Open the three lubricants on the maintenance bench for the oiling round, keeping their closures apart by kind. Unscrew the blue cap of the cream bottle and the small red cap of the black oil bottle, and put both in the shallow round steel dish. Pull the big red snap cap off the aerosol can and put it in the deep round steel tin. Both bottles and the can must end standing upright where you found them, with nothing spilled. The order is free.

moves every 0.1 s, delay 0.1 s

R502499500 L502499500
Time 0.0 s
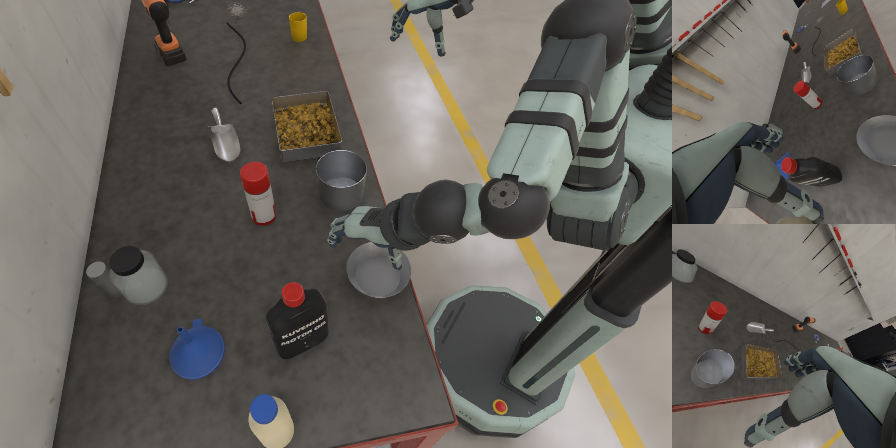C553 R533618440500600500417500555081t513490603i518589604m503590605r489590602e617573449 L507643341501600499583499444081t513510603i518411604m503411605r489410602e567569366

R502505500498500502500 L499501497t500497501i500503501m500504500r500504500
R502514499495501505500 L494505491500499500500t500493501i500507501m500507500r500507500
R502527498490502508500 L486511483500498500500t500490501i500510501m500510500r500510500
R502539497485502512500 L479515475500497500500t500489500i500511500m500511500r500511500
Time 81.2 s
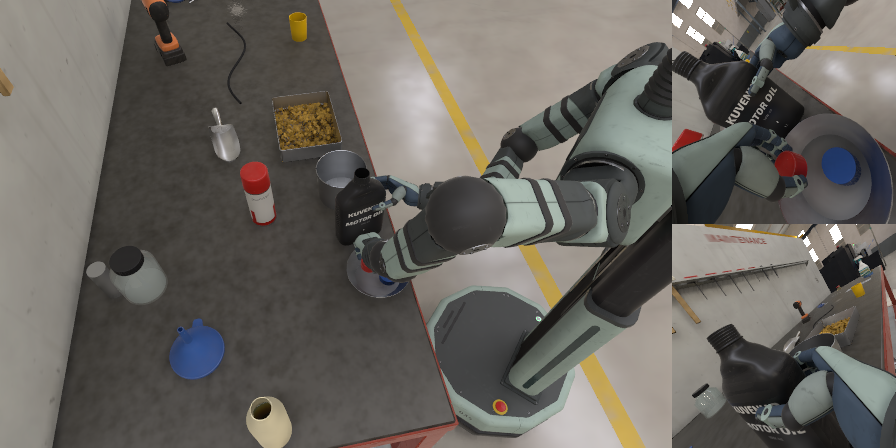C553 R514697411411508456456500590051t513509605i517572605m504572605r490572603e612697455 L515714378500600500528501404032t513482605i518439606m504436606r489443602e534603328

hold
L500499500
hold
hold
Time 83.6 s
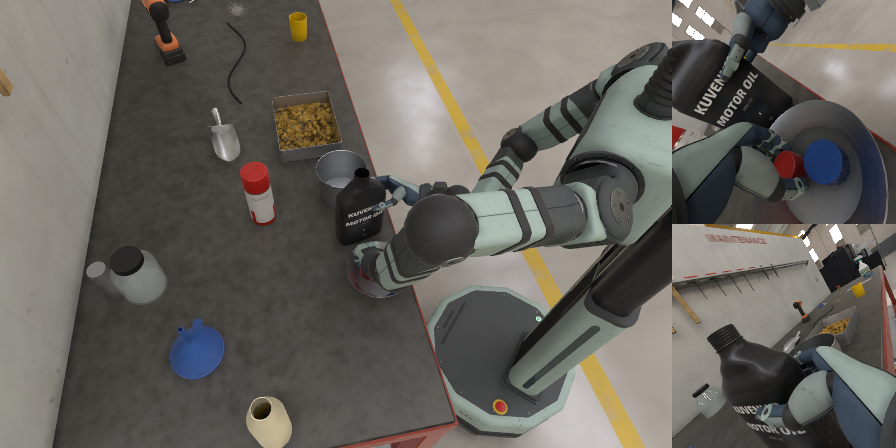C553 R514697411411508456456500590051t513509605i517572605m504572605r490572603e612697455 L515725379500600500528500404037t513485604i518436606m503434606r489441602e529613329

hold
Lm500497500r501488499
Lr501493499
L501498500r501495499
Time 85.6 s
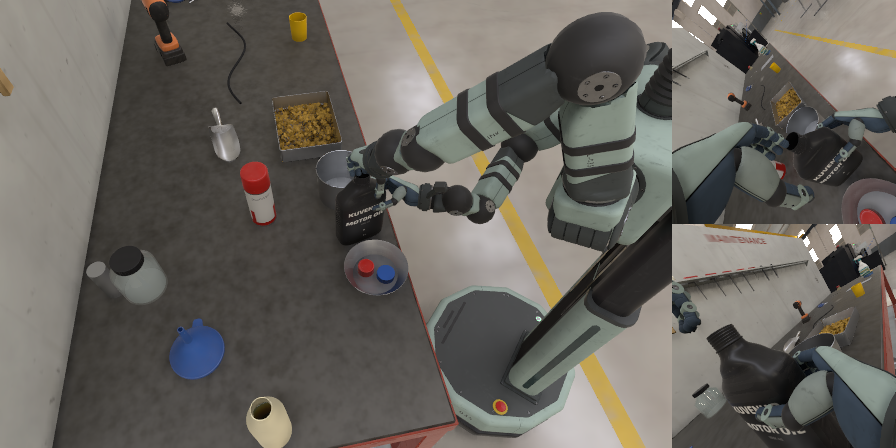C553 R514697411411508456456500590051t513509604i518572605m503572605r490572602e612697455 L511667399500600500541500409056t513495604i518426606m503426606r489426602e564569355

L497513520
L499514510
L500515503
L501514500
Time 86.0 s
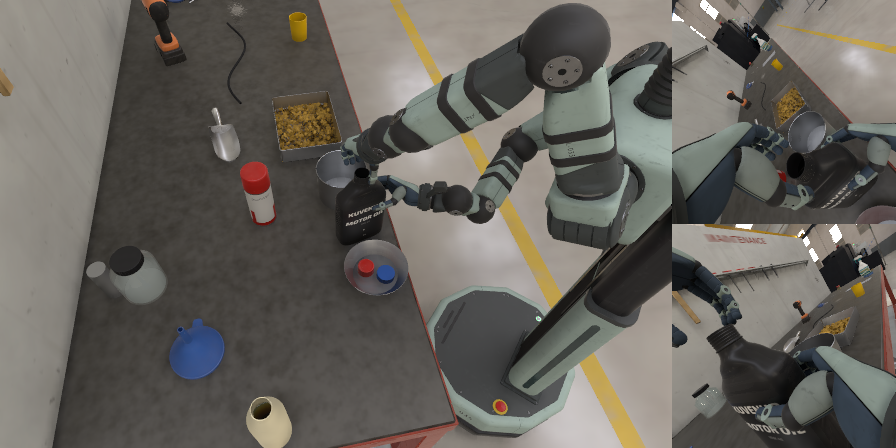C553 R514697411411508456456500590051t513509604i518572605m503572605r490572602e612697455 L509672409500600500544500410056t513495604i518426606m503426606r489426602e559573363

L501509500
hold
hold
hold
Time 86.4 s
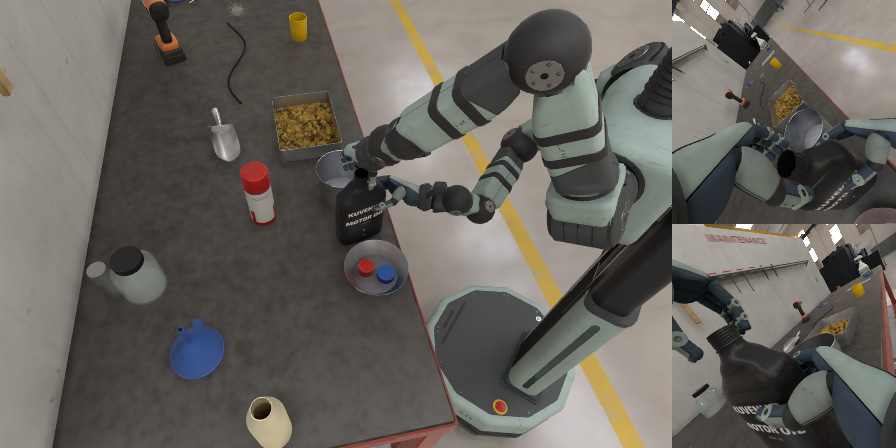C553 R514697411411508456456500590051t513509604i518572605m503572605r490572602e612697455 L509676409500600500544500410056t513495604i518426606m503426606r489426602e557574364

R501499500500500500500
hold
hold
L502499500
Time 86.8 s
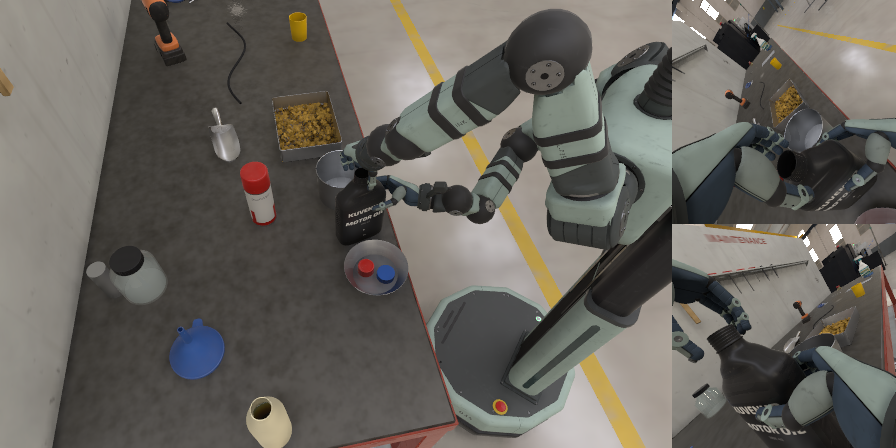C553 R514696411411508456456500590051t513509604i518572605m503572605r490572602e612697455 L509676409500600500544500410056t513495604i518426606m503426606r489426602e557574364

Rt500525496i500486499m500491499r500497500 Lt500497500i500502500m500503500r500503500
Rt500504500i500498500m500498500r500499500 Lt500495500i500504500m500505500r500505500
Rt500499500i500501500m500501500r500501500 Lt500495500m500505500r500505500
Lt500495500i500504500m500505500r500505500
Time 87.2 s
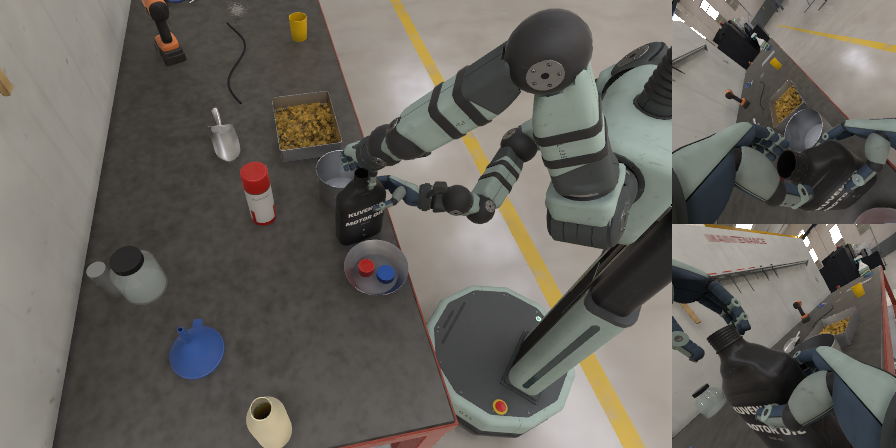C553 R514696411411508456456500590052t513508605i518572605m503572605r490572602e612697455 L509676409500600500544500410053t513493604i518428606m503428606r490428602e557573364

Rt500500499i500501500m500501500r500501500 Lt500495500i500505500m500505500r500505500
Ri500501500m500501500r500502500 Lm500505500r500505500
Rt500497500i500504500m500504500r500504500 Lt500496500i500505500m500506500r500505500
Rt500492500i500508500m500509500r500507500 Lt500496500i500505500m500506500r500505500
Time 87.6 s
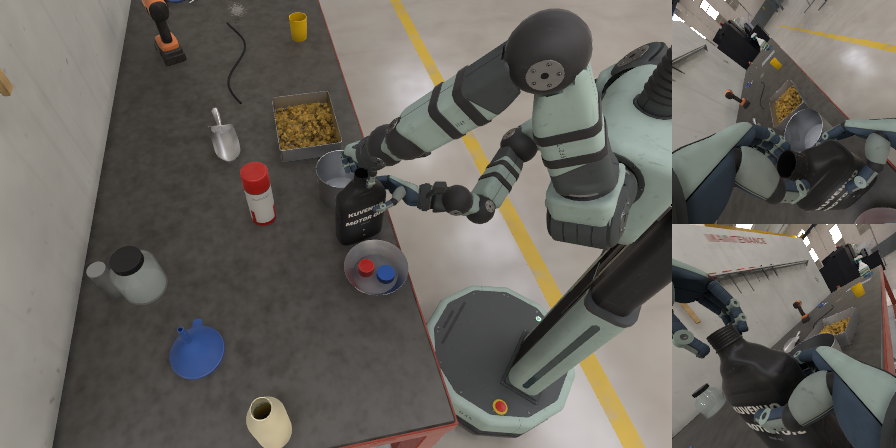C553 R514697411411508456456500590056t513506604i518574605m503574605r490574602e612697455 L509676409500600500544500410041t513488604i518433606m503434606r490434602e557573364

Rt500489500i500510500m500510500r500510500 Lt500496500i500506500m500506500r500505500
Rt500490500i500511499m500511500r500510500 Lt500496500i500506500m500506500r500505500
Rt500491500i500508499m500509500r500508500 Lt500496500i500506500m500501500r500505500
Rt500493499r500507500 Lt500496500i500506500r500505500
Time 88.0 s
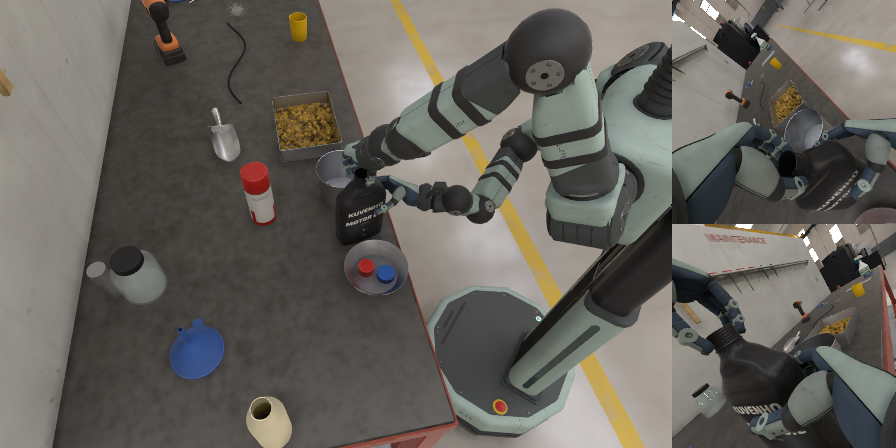C553 R514697411411508456456500590076t513496604i518585605m503584605r490584602e612697455 L509676409500600500544500410031t513483605i518439606m503440606r490440602e557573364

Lt500497499i500503499m500503499r500506500
Lt501487497i499508498m500507498
Lt501480494i499512496m500508497
Lm500507498
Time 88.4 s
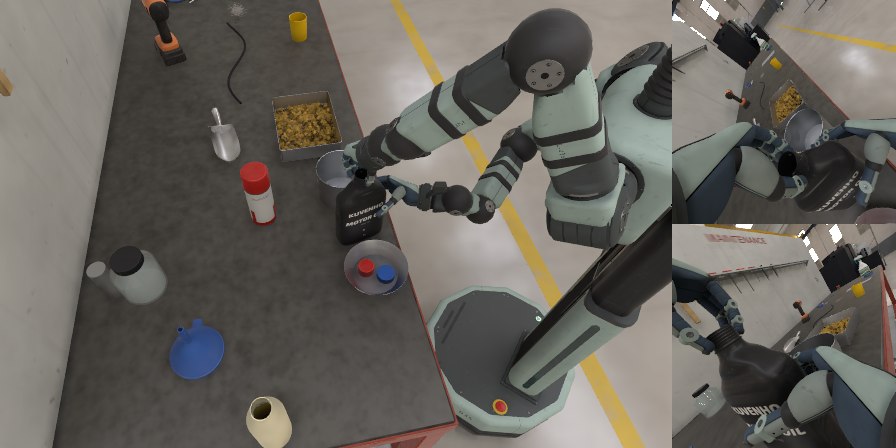C553 R514697411411508456456500590081t513489603i518588605m503590605r490590602e612697455 L509676409500600500544500410028t513482604i518442606m503441606r490446602e557573364

Lt501480495i499512497m500508498r500501500
Lr500501500
hold
Lt501481495
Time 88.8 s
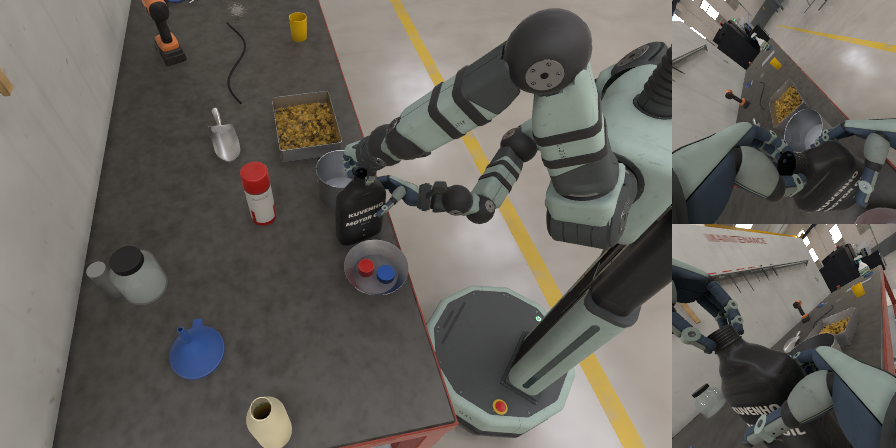C553 R514697411411508456456500590081t513489603i518588605m503590605r490591602e612697455 L509676409500600500544500410027t513481604i517442605m503442606r490448602e557573364

hold
hold
R511500505
R521500510 L501498500
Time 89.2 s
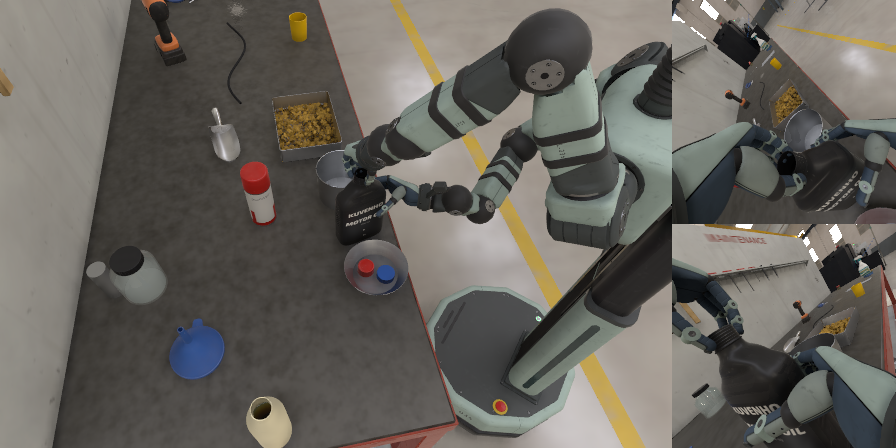C553 R514696411411508456456500590081t513489603i518588605m503590605r490591602e613697456 L509676409500600500544500410027t513481604i517442606m503442606r490448602e557573364

R531500516 L497492499
R536498517e525510518 L491487496
R533497515e529512512 L477487492t501478494i500514496m501509497
R526497511500500500500e526510507 L466489486t501476492i500516495m501510496
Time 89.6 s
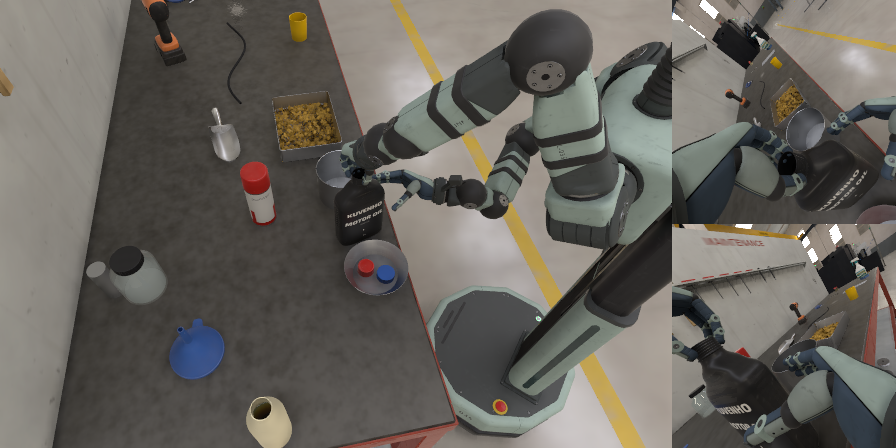C553 R525697417411509456456500590081t513489603i518588605m503590605r490591602e619700462 L507674408500600500544499410027t513481604i517442606m503442606r490448602e557573363

R515498506e516506504 L460493478t501473490i500517494m501511495
L461496472500499501500
L467498464m501511496
L475497458
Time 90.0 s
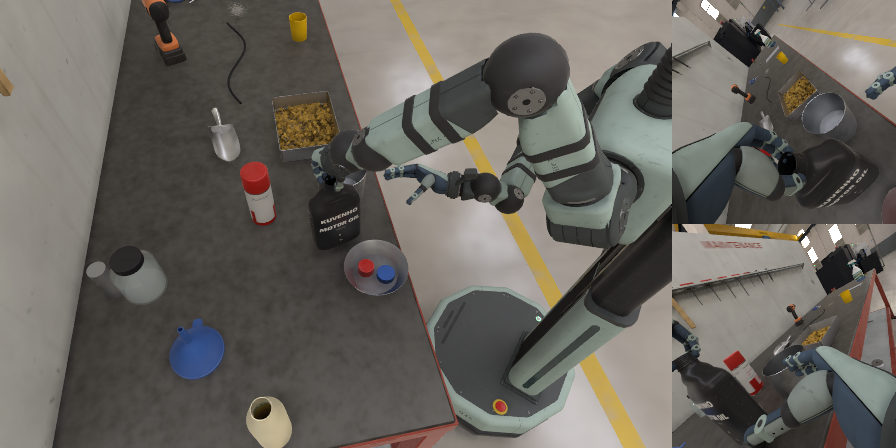C553 R531696420411509456456500590081t513489603i518588605m503590605r490591602e626703464 L491672400500600500544500410026t512480604i518442605m503442606r490448602e550578357

R503499500 L483496455
L488496453
L491496452
L493496452500499500500t504474491
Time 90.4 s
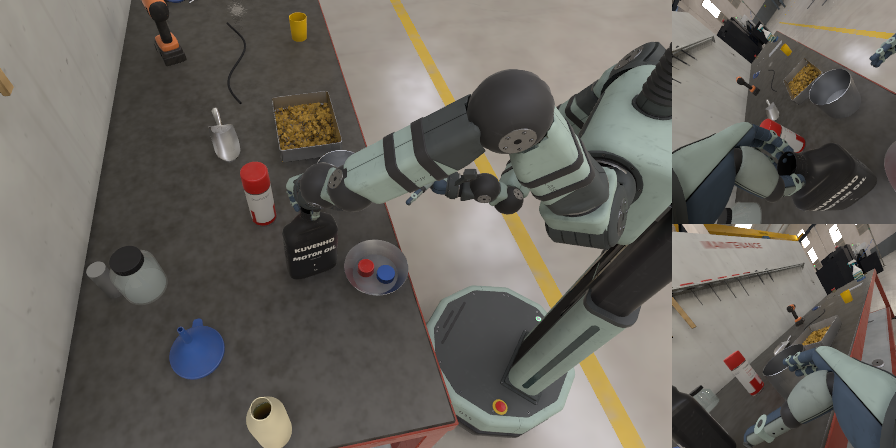C553 R531696420411509456456500590081t513489603i518588605m503590605r490591602e627703464 L481673378500600500545500410026t511480604i518442605m504441606r490448602e545582343

L495497451
L497498450
L499497450
L501497453
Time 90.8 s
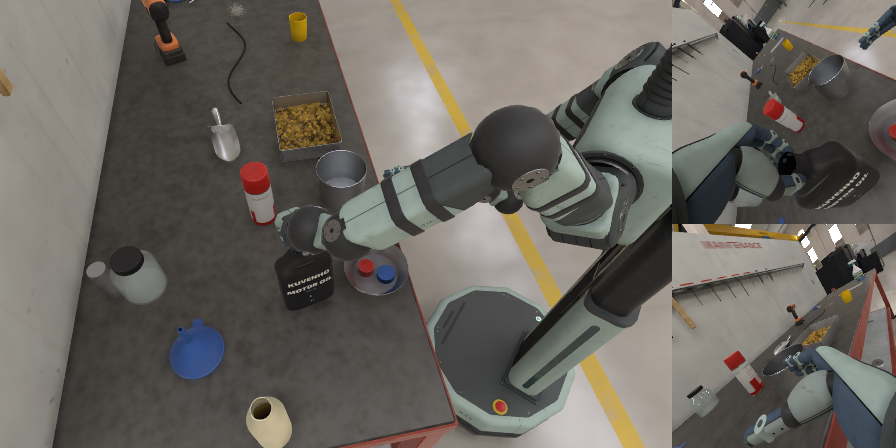C553 R531696420411509456456500590081t513489603i518588605m503590605r490591602e627703464 L478673357500600500545500411026t512480604i519443605m504441606r490448602e546586332

L501497461
L501497470500499500500
L501497479
L501498485
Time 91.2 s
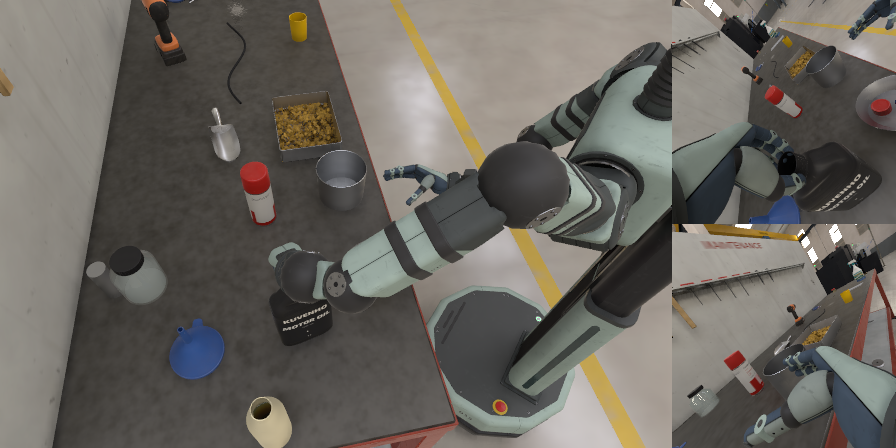C553 R531696420411509456456500590081t513489603i518588605m503590605r490591602e627703464 L477673343500600500546500411026t512480604i519443605m504441606r490448602e546588326

L502503491
L502506494
L502504497
hold
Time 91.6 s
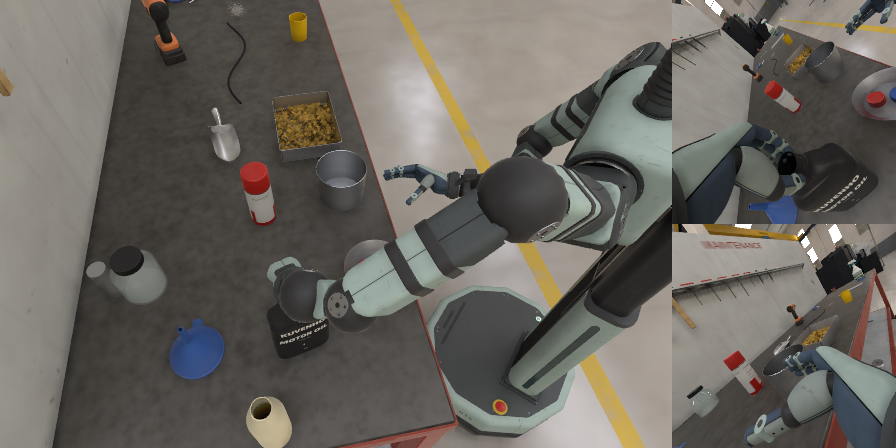C553 R531696420411509456456500590081t513489603i518588605m503590605r490591602e627703464 L477675338500600500546500411026t512480604i519443605m504442606r490448602e545591324

hold
Lt504473491
hold
hold
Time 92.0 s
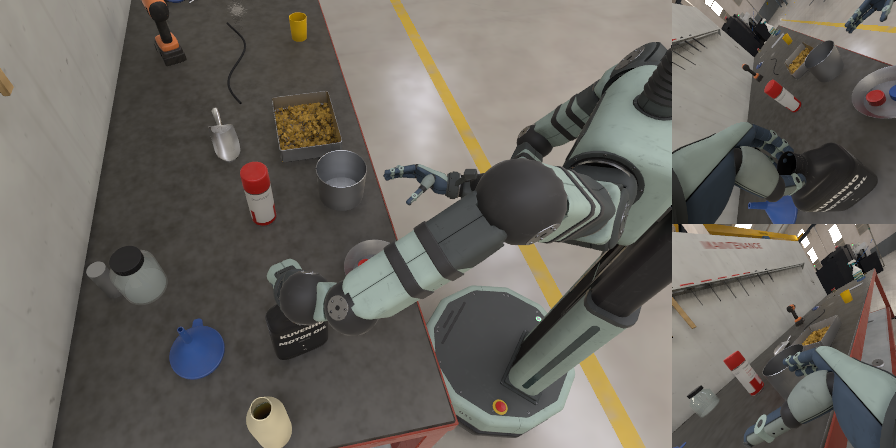C553 R531696420411509456456500590081t513489603i518588605m503590605r490591602e627703464 L477676337500600500546500411026t512480604i519443605m504442606r490448602e545591323

L502496500
hold
hold
hold
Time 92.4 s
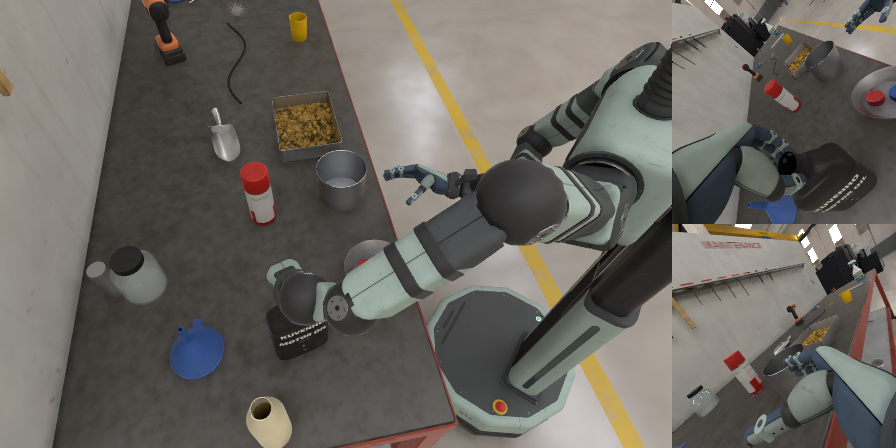C553 R531696420411509456456500590081t513489603i518588605m503590605r490591602e627703464 L477676337500600500546500411026t513481604i519443605m504442606r490448602e545591323

hold
Rt500501501i499500500m500499500r500499500 L502499501t502480494i499511497m500508497
Lt501494499i500503499m500502499
Lt500501500i500499500m500499500
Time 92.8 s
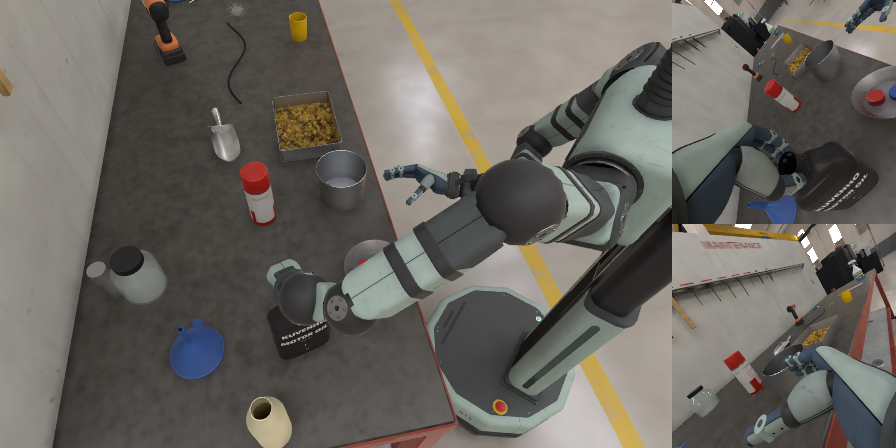C553 R531696420411509456456500590081t513489603i518588605m503590605r490590602e627703464 L477676337500600500546500411026t513481604i519443605m504442606r490448602e545591323

Ri500501500 Lr500499500
Li500499500m500499500r500498500
Lt500500499m500499500
Lt500503500i500497500m500496500r500496500
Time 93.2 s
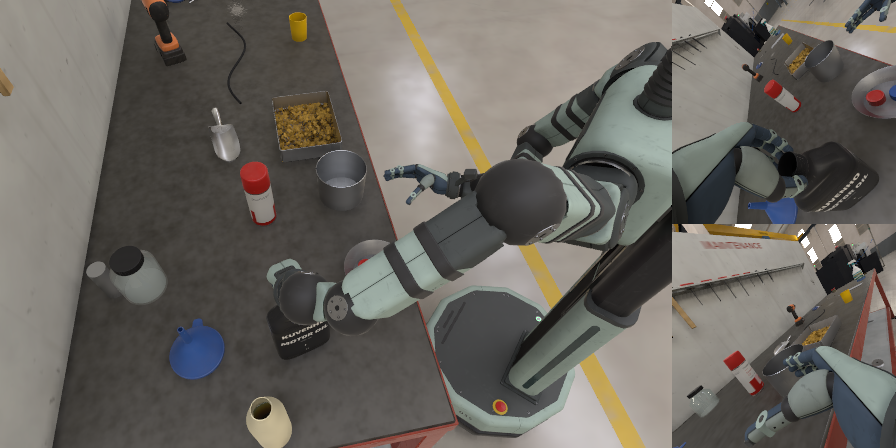C553 R531696420411509456456500590081t513490603i517588605m503589605r490590602e627703464 L477676337500600500546500411030t513483605i519440605m503440606r490447602e545591323

Lt500506500i500494500m500494500r500491500
Lt500509500i499491500m500492499r500487500
Lt500509500i499489500m500491499r500486500
Lt500508500i499490500m500492499r500487500
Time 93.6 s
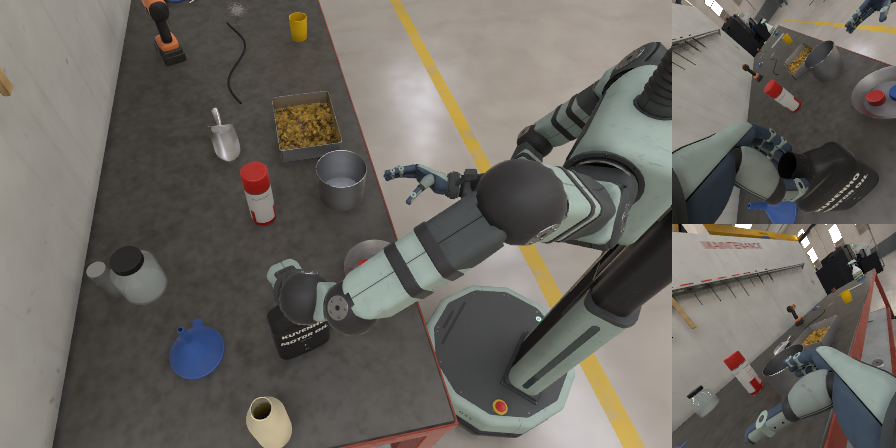C553 R531696420411509456456500590081t513490603i517587605m503589605r490590602e626703464 L477676337500600500546500411043t513489604i518434605m503433606r490437602e545591323

Lt500504500i500495500r500491500
Li500498500
hold
R501498501501500500500 L502497501
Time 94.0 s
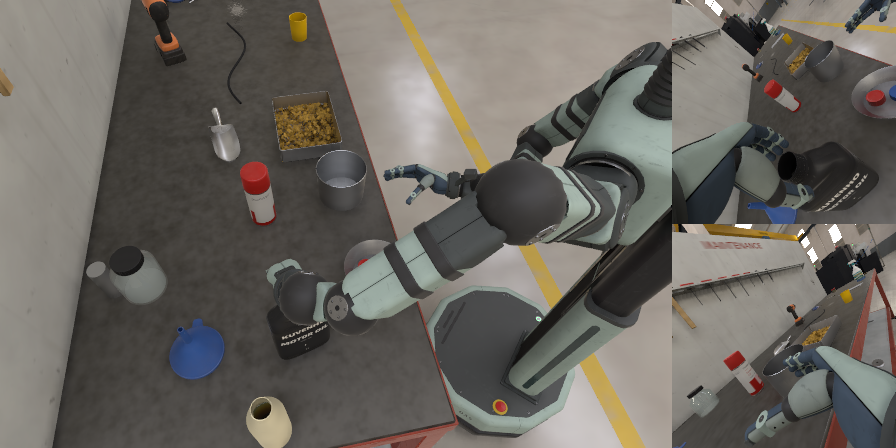C553 R531696420411509456456500590081t513490603i517587605m503589605r490590602e626703464 L477676337500600500546500411056t513495604i518427606m503427605r490426602e545591323

R498491506504498497500 L502490501
R495482513508495493500 L502482502501499500500
R490472522513492489500 L502478510506494498500e506494501
R488466526516490487500 L503479518510489497500e504494503
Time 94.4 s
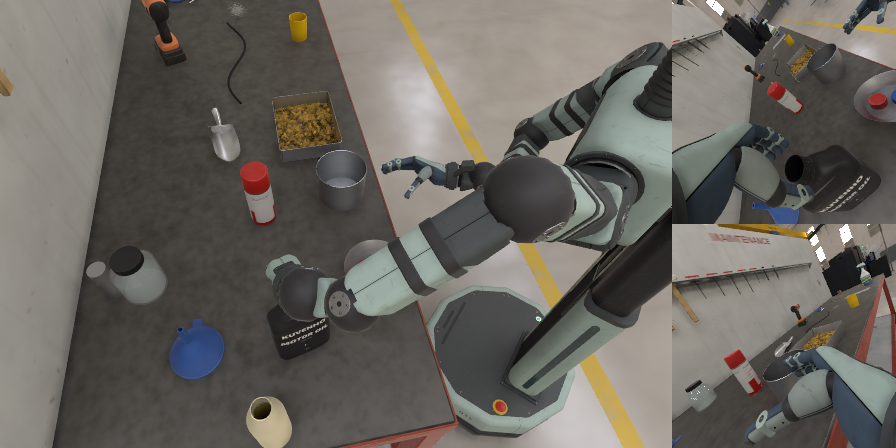C553 R529690425415522452450495586081t513490603i517587605m503589605r490590602e623697473 L477670339501600504549503413056t513495604i518426606m503427605r490426602e547589324

R490470522514492489500 L504488519510489497500e501496505
R494478516510494492500e492471533 L505498517508491497500e499498505
R495482511508495494500e497476527 L506503514508492497500e497500505
R495482511508495494500 L505503515508492498500e496500505
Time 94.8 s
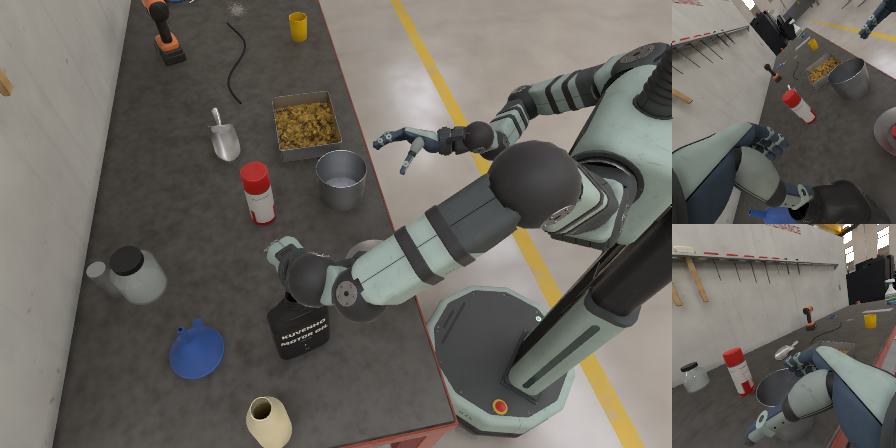C553 R525681432424540449441488580081t513490603i517587605m503589605r490590602e620688485 L478668346504599515560510421056t513495604i518426606m503427605r490426602e548587325

R495482510508495494500 L505503516507493498500e496499506
R496483510508495494500 L505503516507493498500e496500507
R496484510508495493500 L505504515507493498500e496501506
R496485511508495493500e487520464 L504505514507493498500e497502503
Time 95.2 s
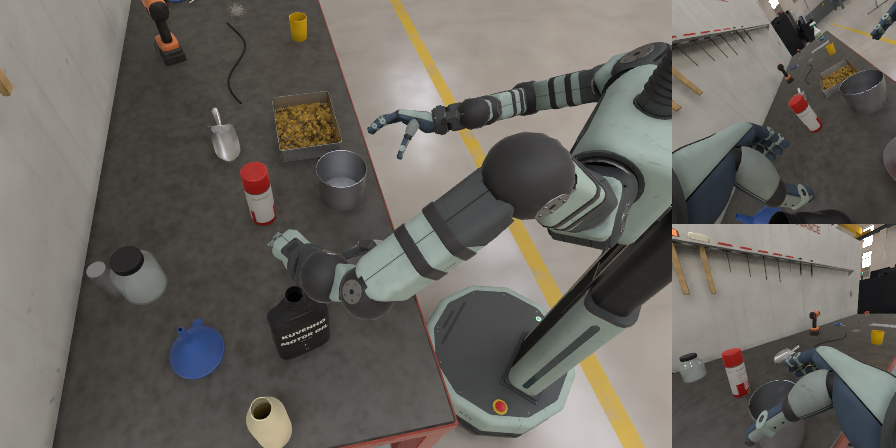C553 R523674436431551449435485574081t513490603i517587605m503589605r490590602e621686488 L480669353505596526569516430056t513495604i518426606m503427605r490426602e547586328

R495485512508495493500e476506468 L503505515507492498500e496502503
R494485512509495494500e468485487 L503505515507492498500e495502506
R494484513509495494500e464462509 L503505516507492498500e493503508
R494481517510494492500e462448518 L502508518509491497500e492506503
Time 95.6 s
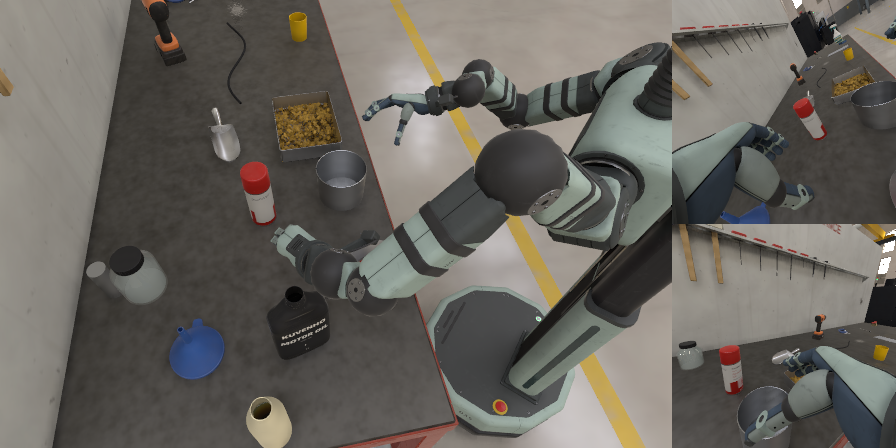C553 R520668441439563452428483568081t513490603i517587605m503589605r490590602e613688477 L481672359504593536577520440056t513495604i518426606m503427605r490426602e546587330

R493477518512493490500e467436523 L500510519510490497500
R492475517513493489500e478423531 L499512519511489497500
R490472520514493488500e487415529 L496515521513487496500
R488465527517491485500e491409518 L492521525516483495500
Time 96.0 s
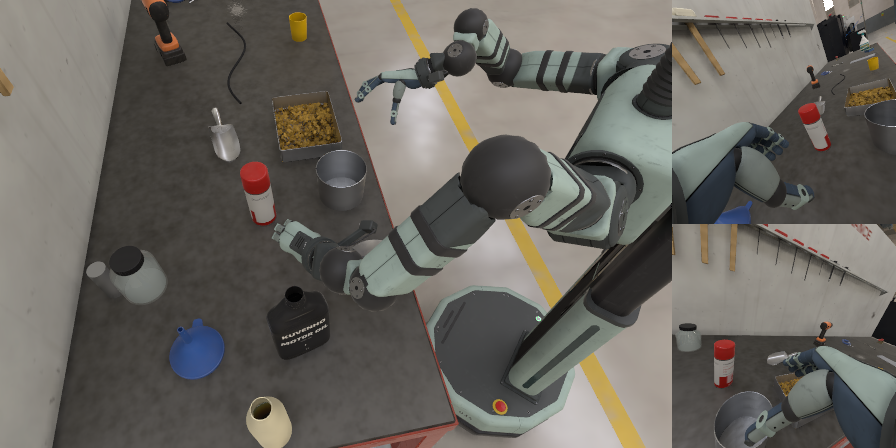C553 R516658449456580460419483556081t513490603i517587605m503589605r490590602e600654491 L479677369501585552588524459056t513495604i518426606m503427605r490426602e542591330

R485459530519489484500e490408501 L488526528517481494500
R484457529520488484500e492416485 L485529528518481494500
R485460526519488485500e493425472 L484528526517482495500
R490468520514491488500e493441467 L486522519514485496500
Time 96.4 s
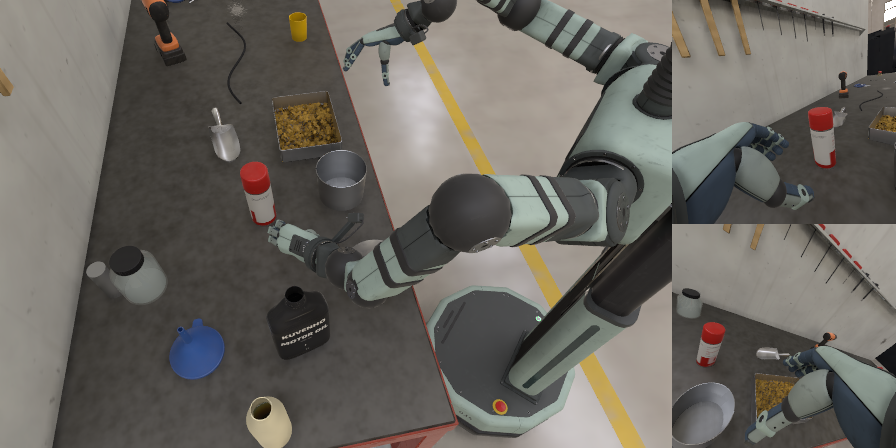C553 R510643461483596480407491537081t513490603i517587605m503589605r490590602e596619486 L473689381491570571597522490056t513495604i518426606m503427605r490426602e533606327

R493475515510494492500e494459467 L490517515511488497500
R495480513509495493500e493467462 L492515514509490497500
R495483513509495493500e490473451 L492514514509490497500
R495494511508496492500e487481442 L488520519512487496500
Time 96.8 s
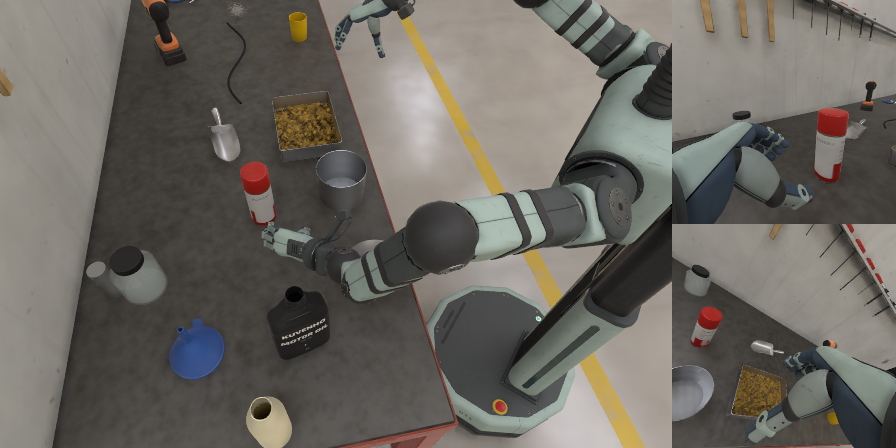C553 R507635466494599491404497529081t513490603i517587605m503589605r490590602e595606476 L468695387483561578598518507056t513495604i518426606m503427605r490426602e529614327

R496499509507497494500e484494442 L483528524516483495500
R498494508505498499500e489502460 L481532527518481494500
Re494504482 L482530528518481494500
R505499503 L487521527513486496500
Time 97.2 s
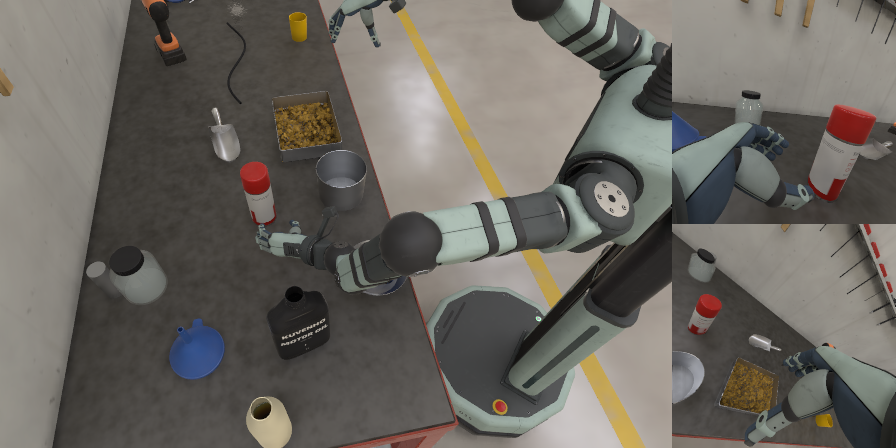C553 R504633470501600500403501524081t513490603i517587605m503589605r490590602e589602454 L459708397465542584593504537056t513495604i518426606m503427605r490426602e522633338

R506500502 L491509523507492498500
L495502515
hold
hold
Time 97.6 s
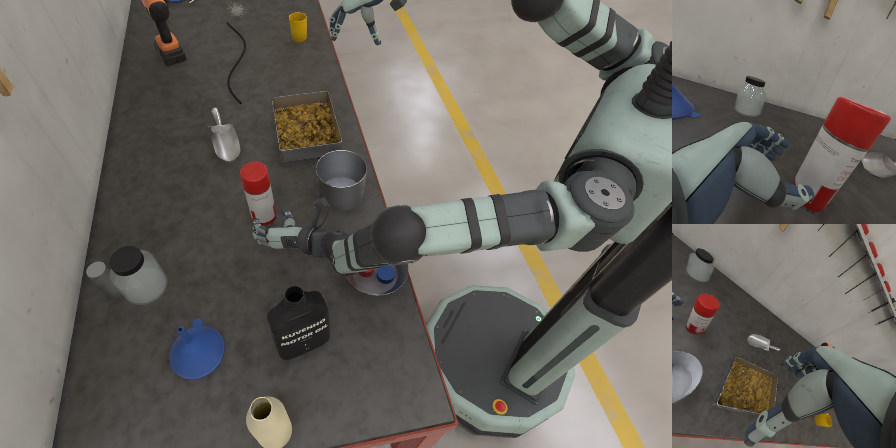C553 R505633471500600500403501524081t513490603i517587605m503589605r490590602e589602454 L456711404459537584590500544056t513495604i518426606m503427605r490426602e521637344

hold
hold
hold
hold
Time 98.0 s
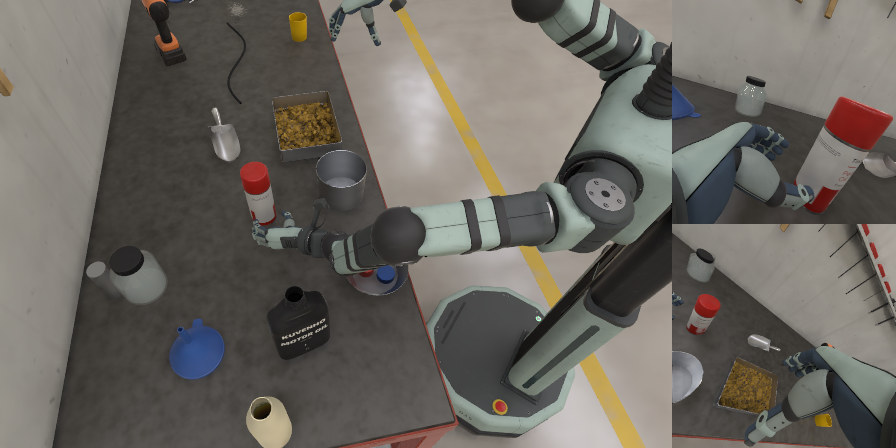C553 R505633470501600500403501524081t513490603i517587605m503589605r490590602e589602454 L456711404460537584590500544056t513495604i518426606m503427605r490426602e521637344

L502498501
hold
hold
L502499500
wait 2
Lt500504500i500496500m500496500r500496500
Lt500507500i500493500m500493500r500493500
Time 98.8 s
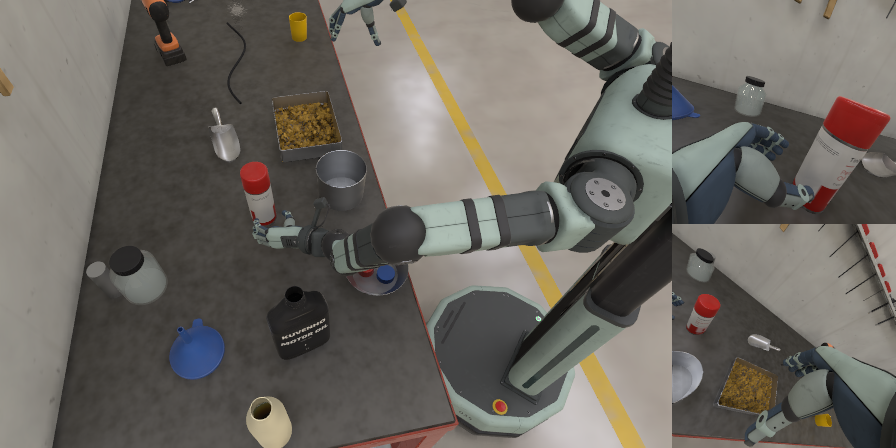C553 R505633470501600500403501524081t513490603i517587605m503589605r490590602e589602454 L456711404460537584590500544056t513495604i518426606m503427605r490426602e521637344

Lt500510500i500490500m500490500r500490500
Lt500511499i500489499m500489500r500490500
Lt500510499i500491499m500490500r500492500
Lr500494500
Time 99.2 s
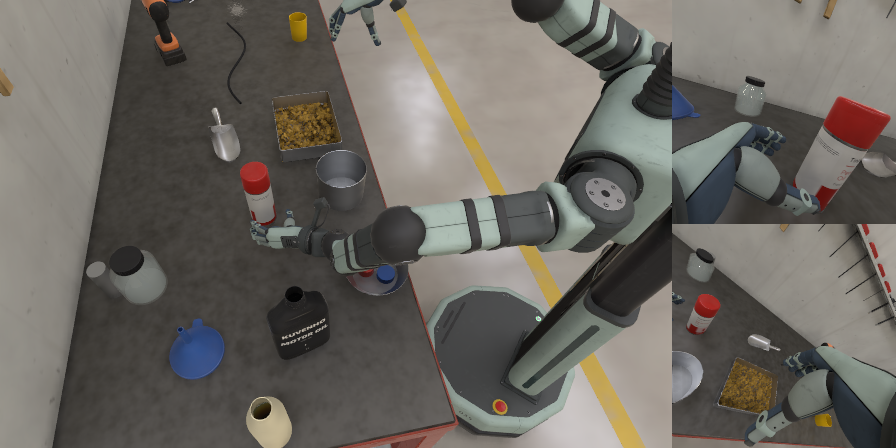C553 R505633470501600500403501524081t513490603i517587605m503589605r490590602e589602454 L456711404460537584590500544079t513506604i518414605m503415605r489415602e521637344

hold
hold
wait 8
L499499504
L496500510
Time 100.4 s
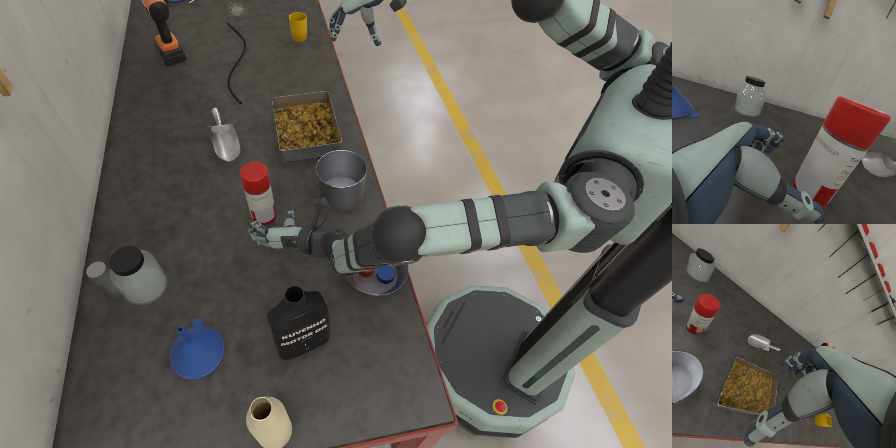C553 R505633470501600500403501525081t513490603i517587605m503589605r490590602e589602454 L456711404460537584590500544081t513511603i518412605m503411605r489410602e521637344

L492500518
L489499524
L489499526
L490499525
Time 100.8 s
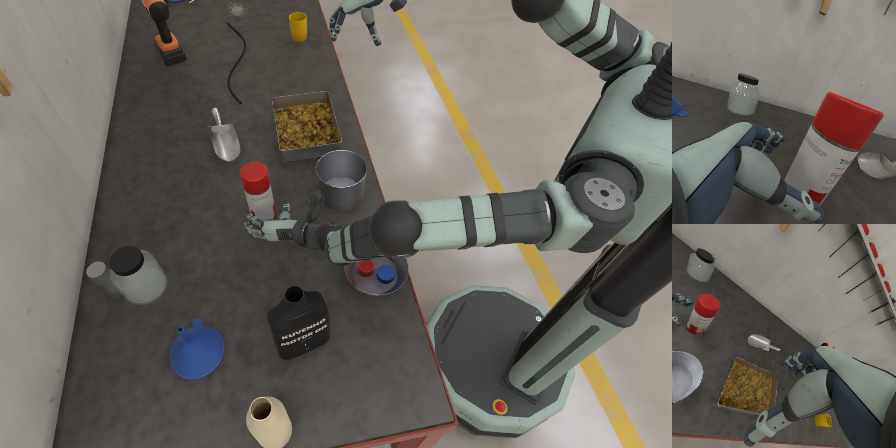C553 R505633470501600500403501525081t513490603i517587605m503589605r490590602e589602454 L452711411460537584590500543081t513511603i518412605m503411605r489410602e520639349

L492499521
L494498517
L497498510
L500499504
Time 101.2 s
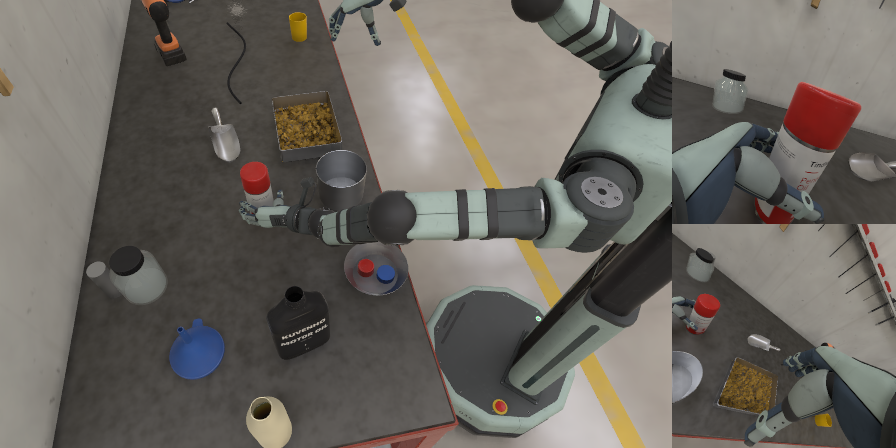C553 R505633470501600500403501525081t513490603i517587605m503589605r490590602e589602454 L448711420460537584590500543081t513511603i518412605m503411605r489410602e520642356

hold
hold
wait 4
Lt500495501i500501500m500501500
Lt500491501i500504500m500504500r500504500
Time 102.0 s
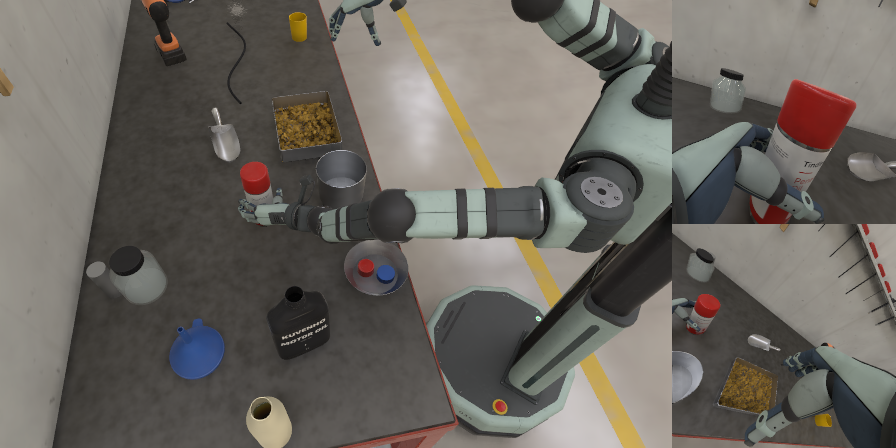C553 R505633470501600500403501524081t513490603i517587605m503589605r490590602e589602454 L447711421460537584590500544081t513511603i518412605m503411605r489410602e520642357

Lt500491501i500504500m500505500r500505500
Lt500493500i500498499m500505500
Lt500494500m500505500r500504500
Lt500494500m500505500r500504500
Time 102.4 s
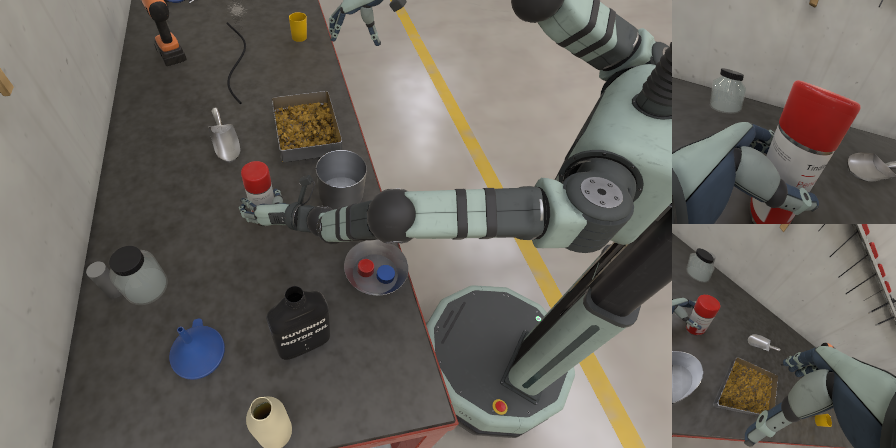C553 R504633470501600500403501524081t513490603i517587605m503589605r490590602e589602454 L447711421459537584590500544072t513501604i518419607m503415605r489415602e520642357

Lt500498500m500505500r500504500
Li500496499m500505500r500504500
Lm500505500r500504500
Lm500505500r500504500
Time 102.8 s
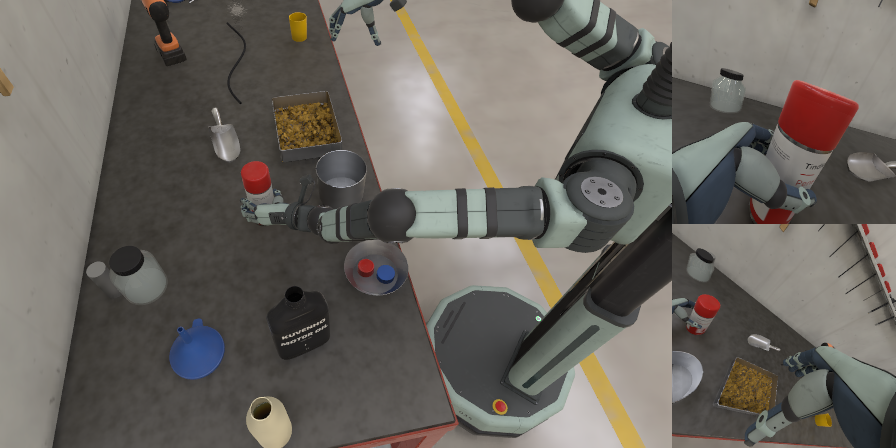C553 R505633470501600500403501525081t513490603i517587605m503589605r490590602e589602454 L447711421460537584590500544068t513499604i518416606m503422605r490420602e520642357

Lm500505500r500504500
Lt500488501i500504501m500502500r500501500
Lt501474499i500512503m500505500
Lt502462494i499520503m500509499
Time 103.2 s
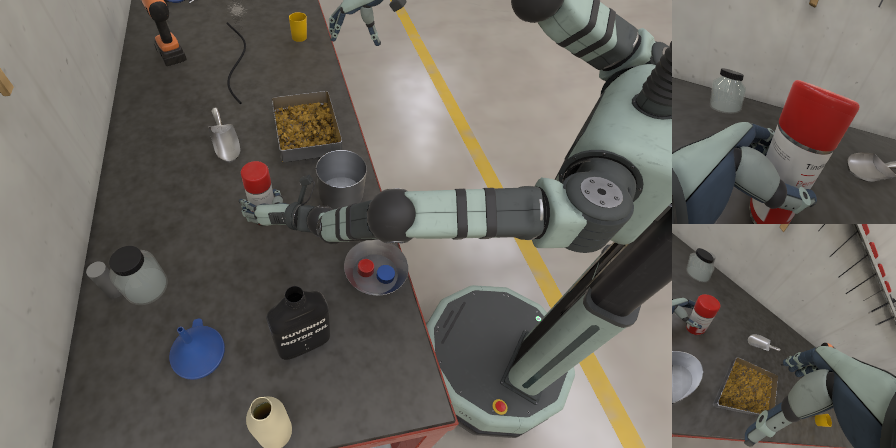C553 R505633470501600500403501525081t513490603i517587605m503589605r490590602e589602454 L447711421460537584590500544063t513496605i518417606m503422605r490422602e520642357

Lt502463492i499518502m500513498r500506500
Lm500514499r500507500
Lm500515498
Li500514501r501507500
Li500513501r501507500
hold
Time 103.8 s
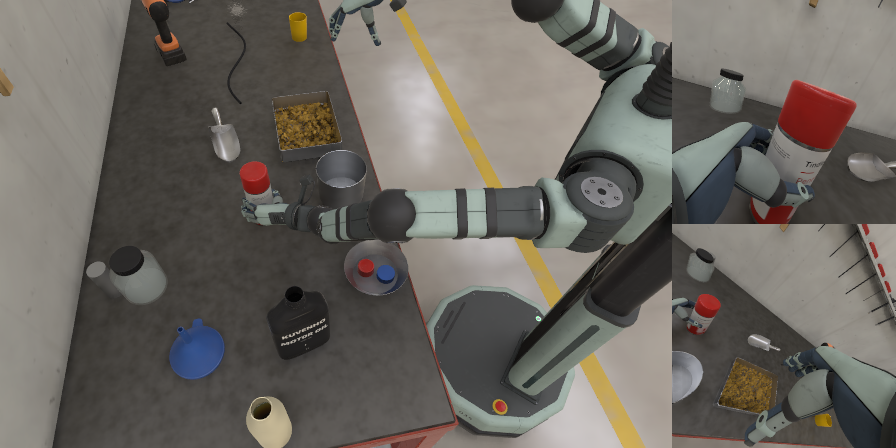C553 R505633470501600500403501525081t513490603i517587605m503589605r490590602e589602454 L447711421459537583590500544060t513494605i517422607m503423605r490423602e520642357

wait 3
L501499499
hold
hold
L504491503t500464492r500507500
L507483509
L513477523501501500500
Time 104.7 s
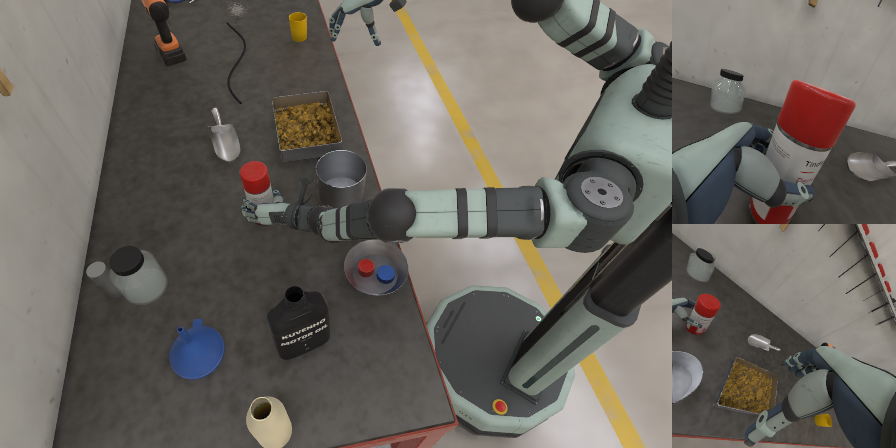C553 R504633470501600500403501525081t513490603i517587605m503589605r490590602e589602454 L448710421460538583590500544060t513494605i517422607m503423605r489423602e520641356

L520479534500502500500
L525480542500503501500
L526481544500503501500
L526482543500503500500
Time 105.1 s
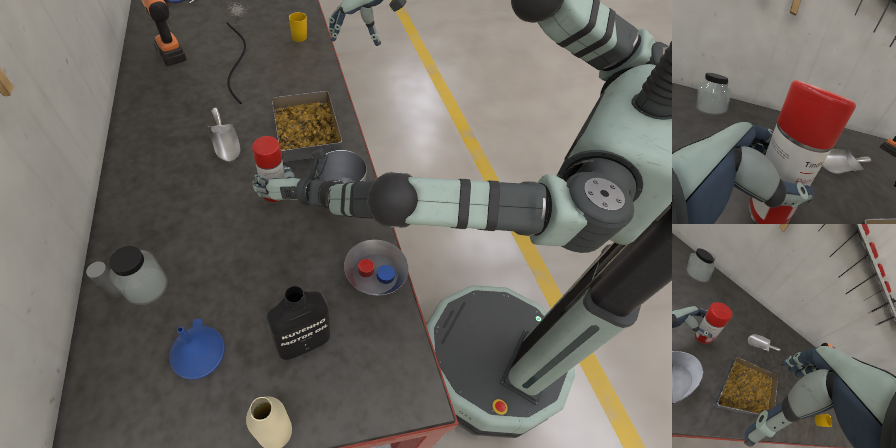C553 R505633470501600500403501525081t513490603i517587605m503589605r490590602e589602454 L456702436462537585591500541060t513494605i517422607m503423605r489423602e520636360

L526481542500503500500
L528482541500503500500
L530482539500503500500
L533481538500503500500
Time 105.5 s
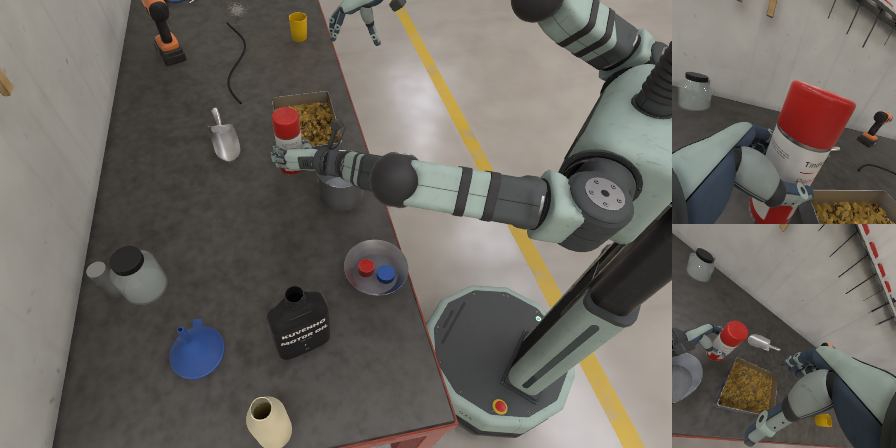C553 R504633470501600500403501525081t513490603i517587605m503589605r490590602e589602454 L466695453466537586593500537060t512494605i517422607m503423605r489423602e522633368

L535481535500503500500
L539482530500503500500
L543482525500503501500
L546483517500503500500
